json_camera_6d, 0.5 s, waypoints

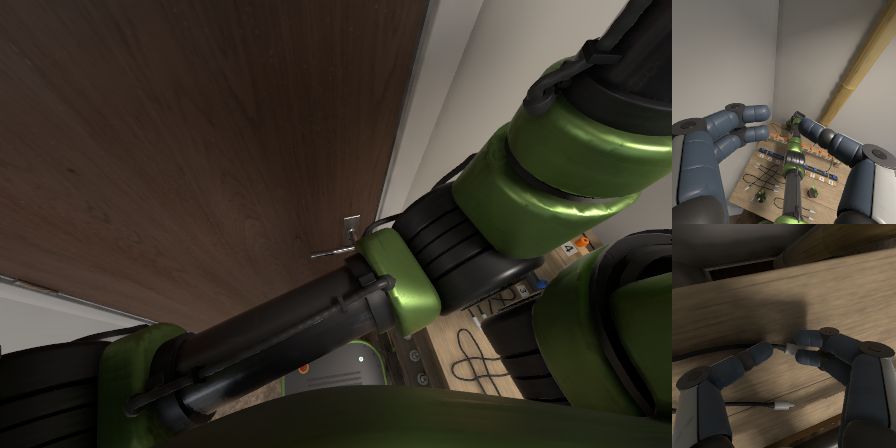R 825 168 755, 4 72 69, 14 68 -72, 21, tips 0 -20 131, 12 19 130, -12 18 131. L 344 -150 40, 82 -21 53, 49 73 -47, 27, tips 0 23 129, 12 -22 131, -12 -22 130. Base. Camera 1608, 0 -51 -86
{"right": {"position": [0.825, 0.168, 0.755], "rotation": [0.989, -0.128, 0.076, 0.143, 0.680, -0.719], "gripper": 0.021, "thumb": [0.000, -0.020, 0.131], "index": [0.012, 0.019, 0.130], "middle": [-0.012, 0.018, 0.131]}, "left": {"position": [0.344, -0.150, 0.040], "rotation": [0.291, -0.649, -0.703, 0.490, 0.732, -0.472], "gripper": 0.027, "thumb": [0.000, 0.023, 0.129], "index": [0.012, -0.022, 0.131], "middle": [-0.012, -0.022, 0.130]}, "base": [0.000, 0.000, 0.000]}

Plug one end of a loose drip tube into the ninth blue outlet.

{"right": {"position": [0.826, 0.153, 0.729], "rotation": [0.989, -0.126, 0.073, 0.139, 0.677, -0.722], "gripper": 0.021, "thumb": [0.000, -0.020, 0.130], "index": [0.012, 0.019, 0.130], "middle": [-0.012, 0.018, 0.131]}, "left": {"position": [0.344, -0.150, 0.040], "rotation": [0.292, -0.649, -0.703, 0.491, 0.732, -0.472], "gripper": 0.027, "thumb": [0.000, 0.023, 0.130], "index": [0.012, -0.021, 0.130], "middle": [-0.012, -0.023, 0.131]}, "base": [0.000, 0.000, 0.000]}
